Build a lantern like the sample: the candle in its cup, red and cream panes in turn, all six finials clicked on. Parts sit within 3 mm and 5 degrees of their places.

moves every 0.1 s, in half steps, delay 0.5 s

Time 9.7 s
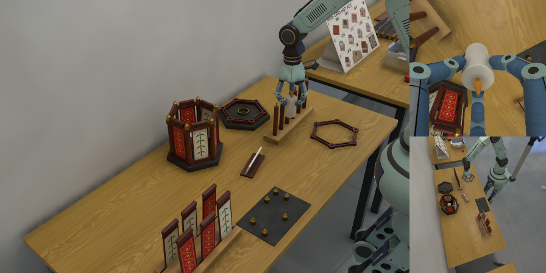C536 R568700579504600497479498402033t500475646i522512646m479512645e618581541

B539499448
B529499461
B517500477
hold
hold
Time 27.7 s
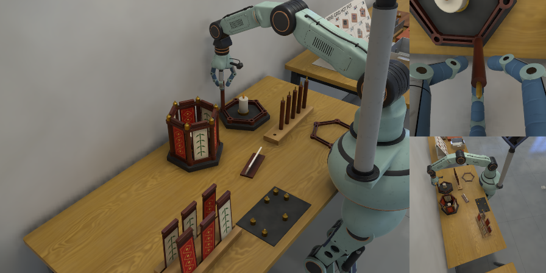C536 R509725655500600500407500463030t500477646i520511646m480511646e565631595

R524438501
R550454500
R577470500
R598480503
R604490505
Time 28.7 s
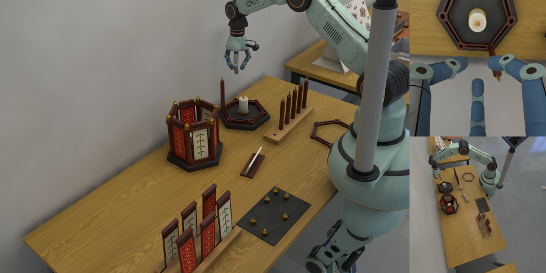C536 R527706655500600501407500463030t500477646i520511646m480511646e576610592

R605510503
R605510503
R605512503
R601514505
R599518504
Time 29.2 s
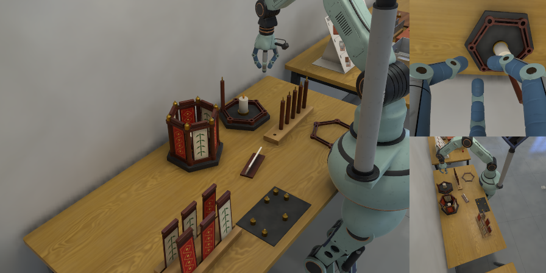C536 R556706656499600500407500463030t500477646i520511646m480511646e590598591

R593520502500500500500
R570520502
R546520502
R524512501
hold
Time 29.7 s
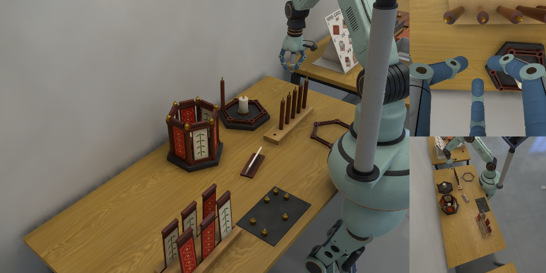C536 R584710657499600500407500462030t500477646i520511646m480511646e603593591

R500500500
hold
R500504500
R500518497
R501536496
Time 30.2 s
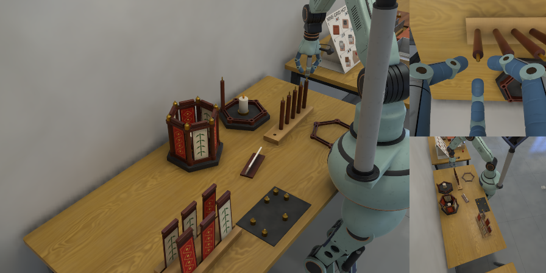C536 R599714657499600500407499462030t500477646i520511646m480511646e610593594

R502550497
R501554498
R500548500
R500536500
R500520500
hold
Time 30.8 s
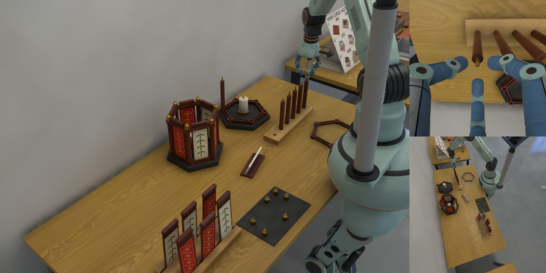C536 R599718656499600500407499462030t500477646i520511646m480511646e610594595

hold
hold
Rt500510500i491495500m509495500
Rt500503499i496498498m504497498
Rt500503500i497499500m503498500
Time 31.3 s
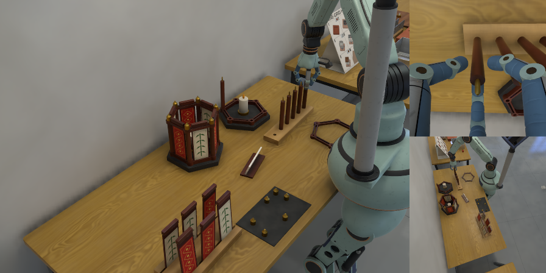C536 R599729656499600500407499462030t500477646i520511646m480511646e609600601

Rt500504500i497498500m504498500
Rt500503501i498499501m502499501
Rt500504500i497498500m504498500
Rt500502499i496498498m504498498
Rt500508496i489494494m511494494
Rt500513493i483490490m517490489
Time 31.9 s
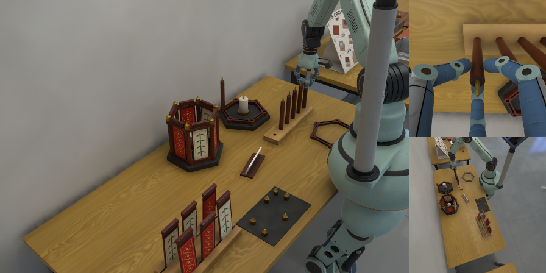C536 R599729656499600500407499462019t500482646i515509645m485508646e609600601

Rt500514492i482490489m518490488
R500498500t500513493m517490489
R500492500
R500478500
R500458500
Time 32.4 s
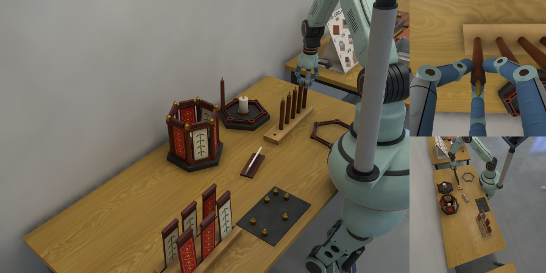C536 R599729656499600500407499462014t500485646i513508646m487507646e609600601

R496442499
R489434502
R464440508
R429454515
R403470520
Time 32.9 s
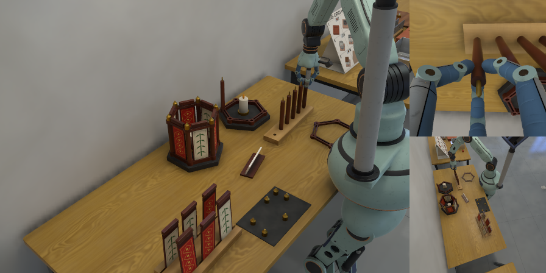C536 R599727656499600500407499462012t500486646i513507646m488507646e609599599

R393484523
R391494523
R392500522
R389502522
R389506522
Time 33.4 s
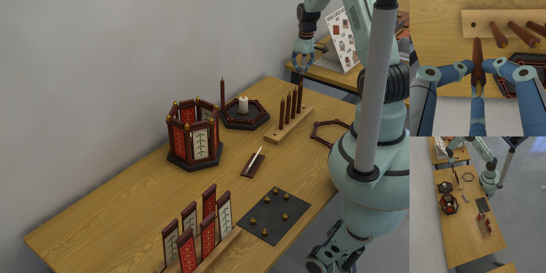C536 R591712658499600500407500462012t500486646i513507646m488507646e606593593

R389510522
R391514523
R393520523
R396526523
R414528518
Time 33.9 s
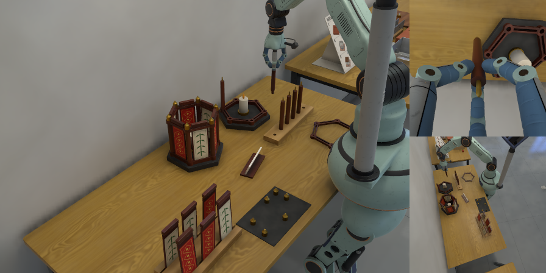C536 R561710664500600500407500463012t500486646i513507646m488507646e593602596

R440530513
R467522508
R488510503
hold
hold
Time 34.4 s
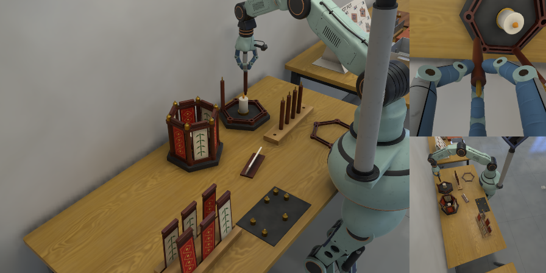C536 R532714670500600500407500463012t500486646i513507646m488507646e578623602

R503500500
R505502496
R505504496
R501504498
R500506500
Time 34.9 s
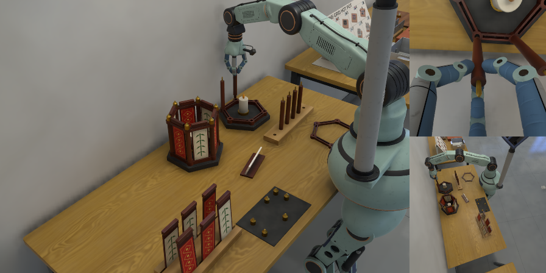C536 R523719672500600500407500463012t500486646i513507646m488507646e573634603

R500506500
R500508500
R500508500
hold
hold
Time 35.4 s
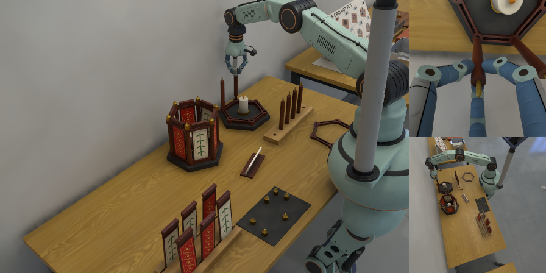C536 R524720671500600500407500463012t500486646i513507646m488507646e573633603

hold
R500508500
R503516500
R503518500
R500514500
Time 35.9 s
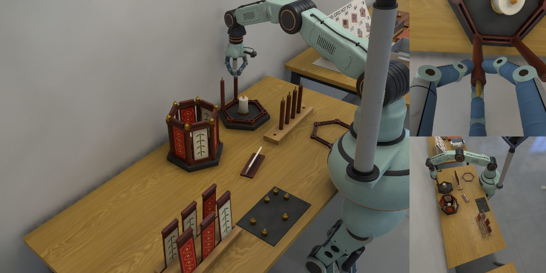C536 R524721671500600500407500463012t500486646i513507646m488507646e573634603

R499508502
hold
Ri483489489m517491490
hold
Rt500510495i487492492m513493493
Rt500503499i495497498m504497498
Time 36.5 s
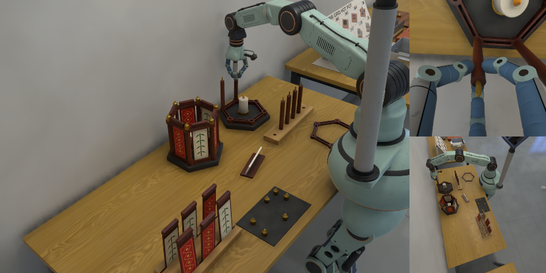C536 R524725671500600500407500463012t500486646i513507646m488507646e573635604

R500502500t500499500i501501500m499500500
Rt500497500i502502500m497502500
Rt500495500i504503500m496502500
Rt500493500i506503500m494504500
Ri505502500
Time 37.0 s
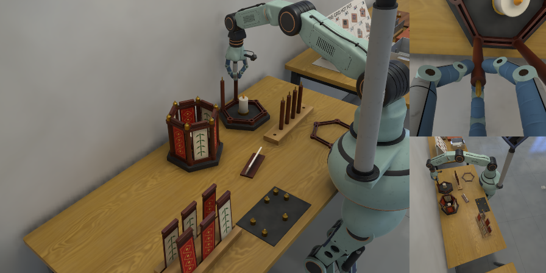C536 R524725672500600500407500463012t500486646i513507646m488507646e573636604

hold
Ri501501501
R500496500
R500488500t500500501
R500474500
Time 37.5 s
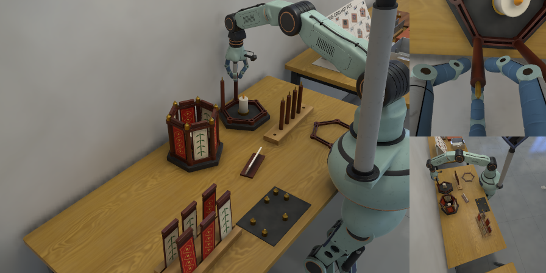C536 R524725672500600500407500463023t500480646i517510646m484509646e573636604

R500456500
R500434500
R502420497
R515426479
R533446459
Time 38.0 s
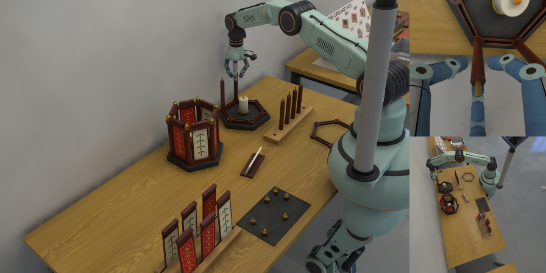C536 R524724672500600500407500463030t500477646i520512647m480511646e573635604

R551466438
R566484422
R573498412
R573506412
R573512412
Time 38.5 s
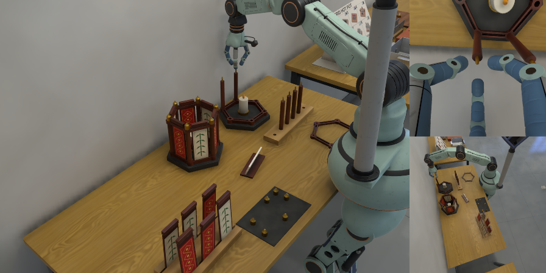C536 R526708670499600501407500463030t500477647i520512647m480511646e575624601

R573516412
R570518412
R570522412
R569526417
R566528422
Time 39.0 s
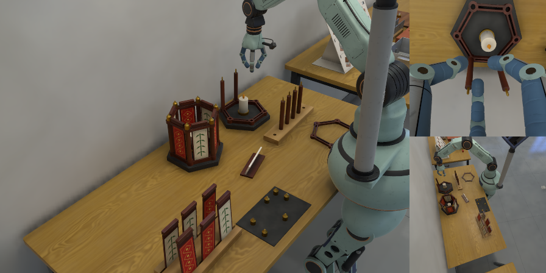C536 R542703650499600501407499463030t500477647i520512647m480511646e586597587

R550526440
R533524459
R515516479
hold
hold
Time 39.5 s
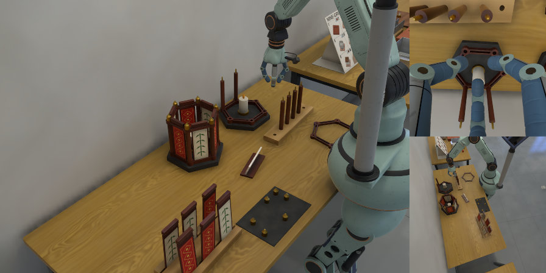C536 R561709626499600501407499463030t500477647i520512647m480511646e595584575

hold
R498518503
R495538504
R495552504
R496556502
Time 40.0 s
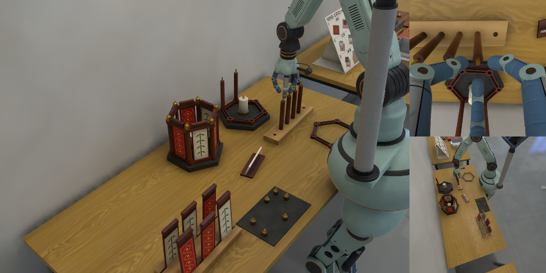C536 R569714616499600500407499462030t500477647i520512647m480511646e597581572

R500550500
R500538500
R500522500
hold
hold
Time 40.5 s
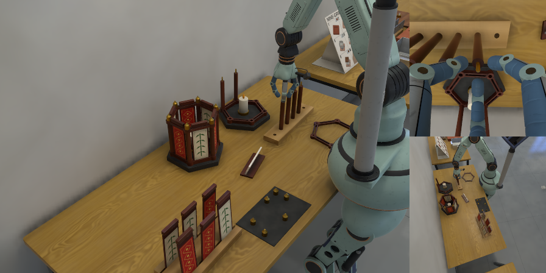C536 R568721617499600500407499462030t500477647i520512647m480511646e594585577

hold
Rt500506500i491495500m509495501
hold
Rt500506500i495497500m504497500
Rt500506499i496498499m504498499
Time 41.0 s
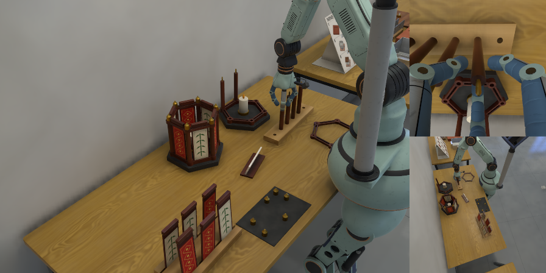C536 R568729617499600500407499462030t500477647i520512647m480511646e590590582

Rt500504498i494496497m506496497
Rt500509495i487492492m514492492
Rt500514492i481488487m520488487
Ri481489488
R500498500
R500492500
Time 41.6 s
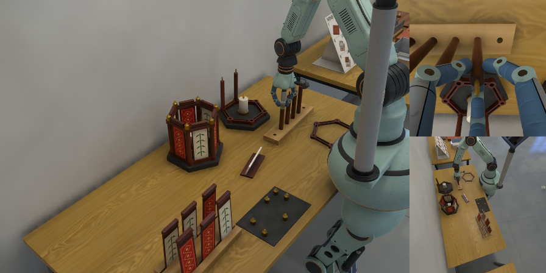C536 R568729617499600500407499462016t500484647i513508647m487508647e591590582

R500476500
R500456500i482490489m518490489
R493442500
R481438506
R455446514
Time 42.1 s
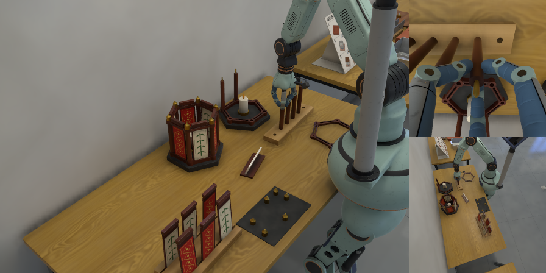C536 R568729617499600500407499462012t500485646i512507646m489507646e591590582

R422462524498500499500
R400478531
R393490533
R392498532
R393506530
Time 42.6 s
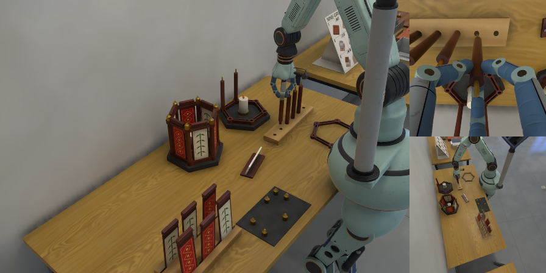C536 R566717618499600500407499462012t500485646i512507646m489507646e594584575

R395514531
R397522531
R417528525
R444532518
R470526510
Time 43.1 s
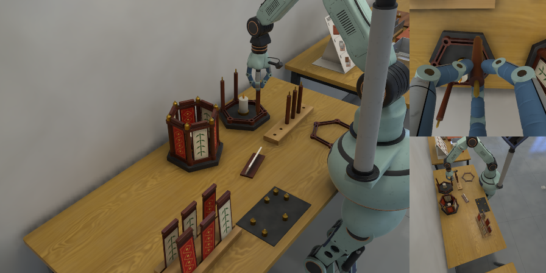C536 R541711625500600500407500463012t500485646i512507646m489507646e584591577

R490512503
hold
hold
hold
R498502503
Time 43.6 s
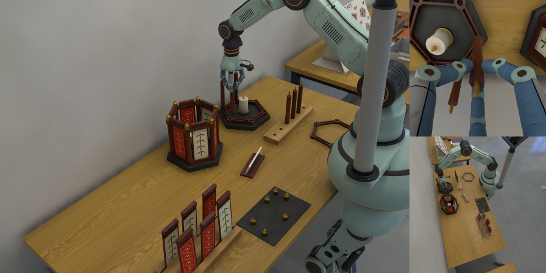C536 R517717633501600500407500463012t500485646i512507646m489507646e570607583

R495502504
hold
hold
hold
R502500501
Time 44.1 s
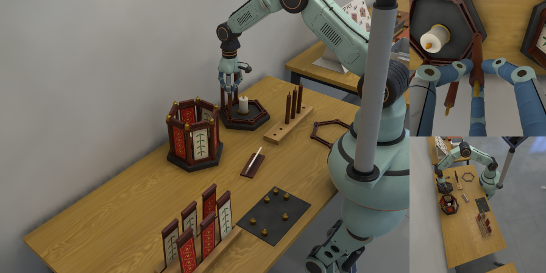C536 R516719633500600500407500463012t500485646i512507646m489507646e569608584

hold
R503502500
R501504498
R500506500
R500508500
R500508500
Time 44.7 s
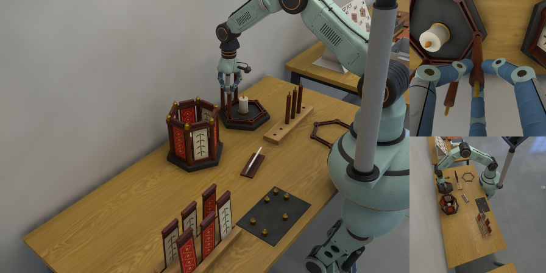C536 R515719633500600500407500463012t500485646i512507646m489507646e569609584

R500508500
hold
hold
hold
R500508497
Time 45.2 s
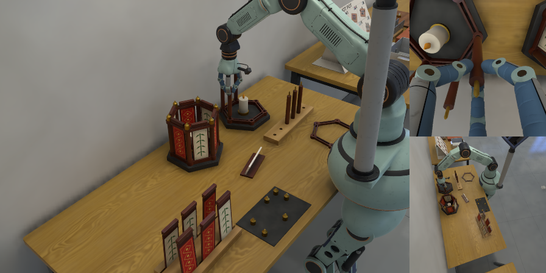C536 R515721633500600500407500463012t500485646i512507646m489507646e569609584

R501516496
R502518497
R501514498
R500508500
hold
hold
